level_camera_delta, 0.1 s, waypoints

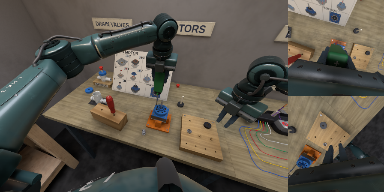R 298 336 239, 0 100 0, 53 0 -85, 18. L 71 261 414, 5 98 21, 96 1 -28, 42. Base. Head 10 41. Camera 515, 0 66 75, 100 0 0

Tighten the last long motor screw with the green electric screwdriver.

R500500501499499500500 L501508502499501500490 B500500500 E499500
